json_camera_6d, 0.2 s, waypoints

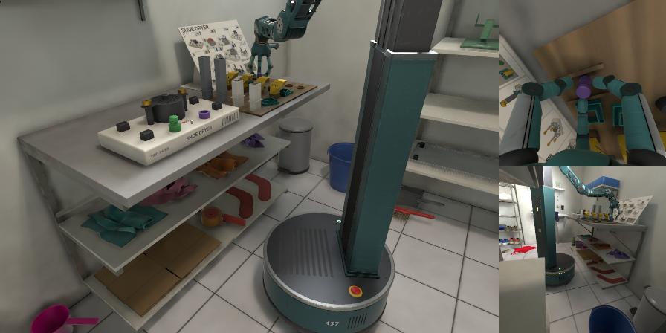R 48 -451 1474, -4 81 59, 2 59 -81, 37, tips 0 -27 152, 23 13 152, -23 13 152. Base. Camera 1199, -2 -86 -50
{"arm": {"position": [0.048, -0.451, 1.474], "rotation": [0.999, 0.020, 0.040, 0.020, 0.591, -0.807], "gripper": 0.037, "thumb": [0.000, -0.027, 0.152], "index": [0.023, 0.013, 0.152], "middle": [-0.023, 0.013, 0.152]}, "base": [0.000, 0.000, 0.000]}

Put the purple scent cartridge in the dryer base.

{"arm": {"position": [0.048, -0.451, 1.474], "rotation": [0.999, 0.021, 0.039, 0.019, 0.591, -0.806], "gripper": 0.034, "thumb": [0.000, -0.025, 0.152], "index": [0.021, 0.012, 0.152], "middle": [-0.022, 0.012, 0.152]}, "base": [0.000, 0.000, 0.000]}
